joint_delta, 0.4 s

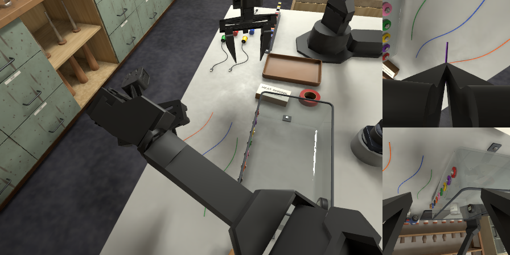R joints 29 6 106 47 64 -92, 349 -156 157, -17 66 -73, -98 -20 4, 66. L joints 28 46 40 30 98 -40, 491 131 143, -30 -40 -87, 88 24 -41, 0. Camera 361 410 561, 19 -58 -79, -98 -21 -8

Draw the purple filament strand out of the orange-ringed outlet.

L577564511568421777500
